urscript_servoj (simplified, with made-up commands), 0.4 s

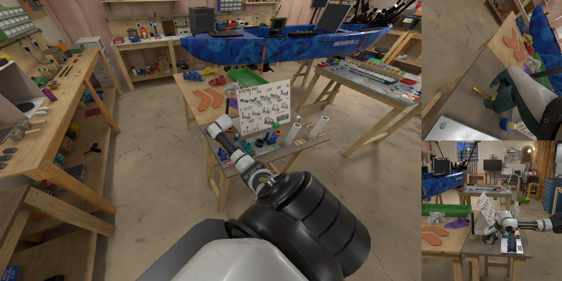R joints 18 31 74 11 -60 12, 508 -524 896, -7 -18 -98, 94 -33 0, 17, tips 15 24 124, 15 70 125, 7 43 75, -9 40 66, -21 39 59. Torso joints 444. Base. Head -41 47. Camera 52 -58 1546, 51 -45 -73, -66 -75 0
servoj([0.3193, 0.5352, 1.2964, 0.1878, -1.0551, 0.2056])
rq_move(209)
set_thumb([0.015, 0.024, 0.124])
set_index([0.015, 0.070, 0.125])
set_middle([0.007, 0.043, 0.075])
set_ring([-0.009, 0.040, 0.066])
set_little([-0.021, 0.039, 0.059])
set_torso([0.444])
set_base([0.000, 0.000, 0.0000])
set_head([-0.7205, 0.8170])

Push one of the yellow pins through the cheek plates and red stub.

servoj([0.2900, 0.6526, 1.2898, 0.5043, -0.9933, 0.2010])
set_middle([0.006, 0.043, 0.075])
set_ring([-0.010, 0.040, 0.066])
set_little([-0.021, 0.039, 0.060])
set_base([0.000, 0.000, -0.0001])
set_head([-0.7175, 0.8176])
